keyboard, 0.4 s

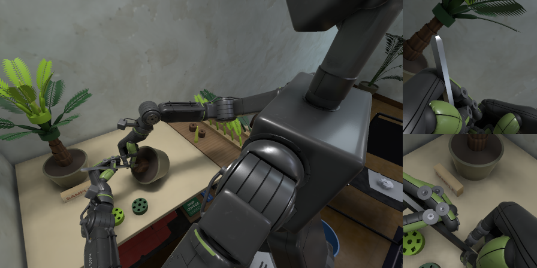R -216 589 466, 10 85 -52, -85 34 40, 0, tips 13 40 123, 16 57 126, 7 45 63, -10 43 56, -22 42 51. L -245 534 445, 38 6 92, 92 1 -38, 0, tips 15 -60 116, 22 -46 123, 5 -46 123, -11 -48 121, -27 -50 109. Base. Camera 745, 6 66 75, 100 -9 0

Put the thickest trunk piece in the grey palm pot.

R> d4 f2 w6 k1 thumb 2 0 0 index 1 0 0 L> d3 r4 w3
